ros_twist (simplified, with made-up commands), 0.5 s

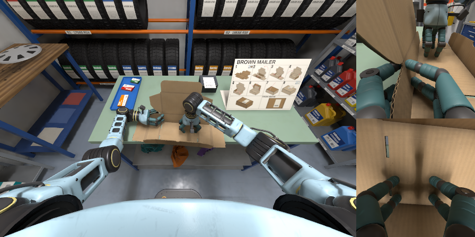R 467 -65 897, 0 -1 -100, -1 100 -1, 49, tips 19 -35 131, 19 31 130, -19 32 130, -19 -35 131. L 520 87 923, 1 -98 -17, -100 -1 1, 0, tips 19 -10 122, 19 -23 129, -19 -16 127, -19 -3 126. Base. Head 0 55. Camera 122 0 1490, 58 0 -82, 0 -100 0

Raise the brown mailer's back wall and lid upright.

right_twist: {linear: {x: -0.004, y: 0.003, z: 0.006}, angular: {x: 0.01, y: 0.01, z: 0.15}}
right_gripper: {position: 0.054}
right_thumb: {thumb_x: 0.000, thumb_y: 0.000, thumb_z: 0.000}
right_index: {index_x: 0.000, index_y: 0.000, index_z: 0.000}
right_middle: {middle_x: 0.000, middle_y: 0.000, middle_z: 0.000}
right_ring: {ring_x: 0.000, ring_y: 0.000, ring_z: 0.000}
left_twist: {linear: {x: -0.036, y: 0.011, z: -0.002}, angular: {x: -0.02, y: -0.28, z: 0.14}}
left_gripper: {position: 0.000}
left_thumb: {thumb_x: 0.000, thumb_y: 0.000, thumb_z: 0.000}
left_index: {index_x: 0.000, index_y: 0.000, index_z: 0.000}
left_middle: {middle_x: 0.000, middle_y: 0.000, middle_z: 0.000}
left_ring: {ring_x: 0.000, ring_y: 0.000, ring_z: 0.000}
cmd_vel: {linear: {x: 0.000, y: 0.000}, angular: {z: 0.000}}
head: {pan: 0.00, tilt: 0.00}
